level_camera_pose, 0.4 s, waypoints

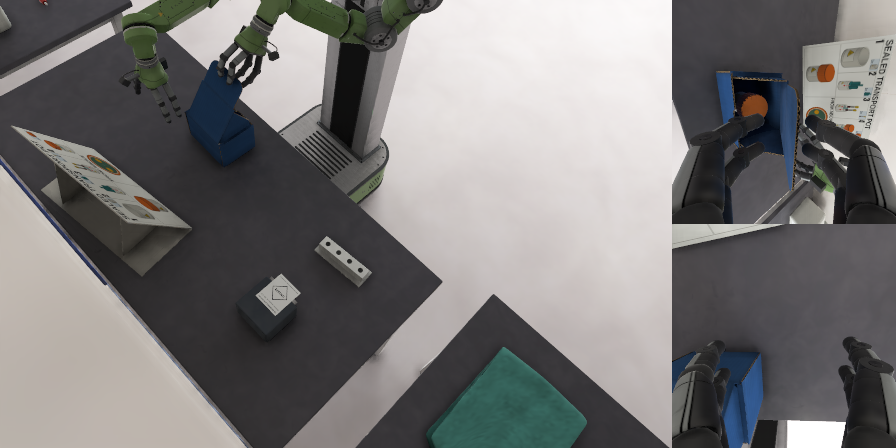R -420 1239 1020, -2 100 -8, -71 5 71, 126, tips 18 -74 147, 18 74 147, -18 74 146, -18 -74 146. L -188 1118 1020, -48 74 -47, -53 -67 -52, 45, tips 19 31 146, 18 -30 146, -18 -30 146, -18 30 146. Base. Camera 1372, 8 89 46, 100 -9 0
R395810505498600492429505571126t500500500i500500500m500500500r500500500 L453779505452574453447433448045t500500500i500500500m500500500r500500500 B500500500

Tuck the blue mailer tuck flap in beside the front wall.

R400815501t500501500 L463792513453574452448433447046
